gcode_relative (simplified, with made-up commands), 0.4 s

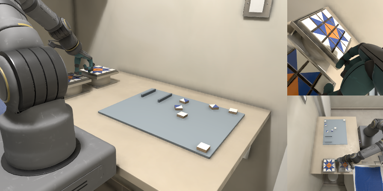R 443 352 75, 0 0 -100, 100 0 0, 20, tips 14 17 91, 14 63 92, 5 36 62. Base. Camera -129 -400 346, 74 57 -36, 62 -78 3

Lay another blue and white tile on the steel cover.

G91 G1 X36.1 Y-84.3 Z1.2 A0.0 B-0.1 C-1.7 S21.1
